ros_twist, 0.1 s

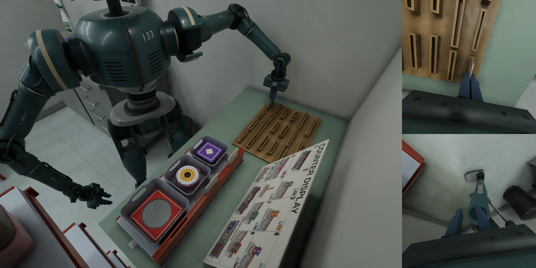R 114 -315 565, -7 41 -91, -100 2 8, 30. L 150 637 882, 0 0 -100, -90 -43 0, 1. Base. Camera 765 -76 1509, -64 30 -71, 45 89 -3

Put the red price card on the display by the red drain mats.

right_twist: {linear: {x: 0.000, y: 0.000, z: 0.000}, angular: {x: 0.00, y: 0.00, z: 0.00}}
right_gripper: {position: 0.030}
left_twist: {linear: {x: 0.007, y: -0.007, z: 0.120}, angular: {x: 0.00, y: 0.00, z: 0.00}}
left_gripper: {position: 0.000}
cmd_vel: {linear: {x: 0.000, y: 0.000}, angular: {z: 0.00}}
